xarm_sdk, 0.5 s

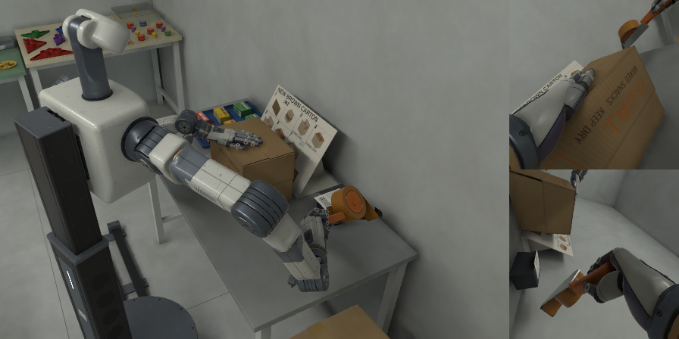R 395 -535 215, 98 2 -19, 9 83 55, 15, tips 22 29 124, 23 60 126, 6 57 126, -10 43 56, -22 42 51. L 503 -66 166, 24 -39 -89, -54 71 -45, 30, tips 56 -104 74, 27 -143 97, 4 -153 102, -18 -145 97, -40 -122 85. Base. Camera -506 -1063 1154, 60 54 -59, 67 -74 0
right.set_servo_cartesian([395.5, -535.3, 215.3, 109.3, 54.7, 106.9])
right.set_gripper_position(129)
right.move_thumb(21.6, 29.0, 123.9)
right.move_index(23.0, 59.9, 126.4)
right.move_middle(5.9, 57.3, 125.7)
right.move_ring(-10.3, 43.0, 56.1)
right.move_little(-22.0, 41.9, 50.7)
left.set_servo_cartesian([503.4, -65.8, 165.8, -152.9, -2.4, -143.9])
left.set_gripper_position(263)
left.move_thumb(55.6, -103.7, 74.3)
left.move_index(26.8, -143.5, 96.6)
left.move_middle(4.5, -153.5, 102.3)
left.move_ring(-17.6, -144.9, 97.4)
left.move_little(-39.8, -122.4, 85.3)
base.move(0.0, 0.0, 0.0)

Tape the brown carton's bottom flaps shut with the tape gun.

right.set_servo_cartesian([484.3, -551.3, 237.9, 92.6, 47.5, 107.5])
right.set_gripper_position(1)
right.move_thumb(18.1, 69.9, 103.9)
right.move_index(19.2, 32.8, 113.6)
right.move_middle(4.9, 37.4, 113.8)
right.move_ring(-10.6, 42.4, 55.6)
right.move_little(-21.4, 41.1, 51.4)
left.set_servo_cartesian([501.6, -64.8, 150.0, -156.6, -3.6, -144.0])
left.set_gripper_position(127)
left.move_thumb(57.2, -103.8, 74.3)
left.move_index(26.9, -140.3, 100.2)
left.move_middle(4.4, -147.3, 108.2)
left.move_ring(-16.8, -135.4, 106.9)
left.move_little(-40.0, -119.2, 88.3)
base.move(0.0, 0.1, 0.0)
